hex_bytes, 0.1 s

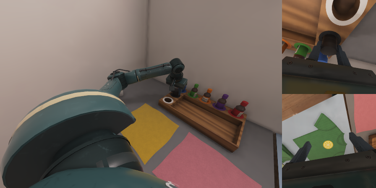R 390 161 -148, 0 100 0, -56 0 83, 110. L 235 350 522, 28 91 29, -73 1 68, 42. Base. Camera 423, 0 58 81, 100 0 0

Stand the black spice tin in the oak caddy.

8008008008008008000007F88007ED80080080064F800800800
